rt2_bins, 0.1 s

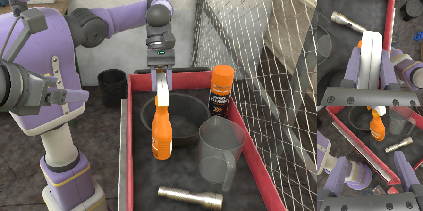R 354 -55 1424, -22 82 -53, 97 26 0, 68. L 310 205 1290, 50 -36 -79, -59 -81 0, 26. Camera 761 -198 1699, -60 52 -61, 66 76 0

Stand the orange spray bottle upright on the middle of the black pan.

0 128 128 128 128 128 128 0 128 128 128 128 128 128 255
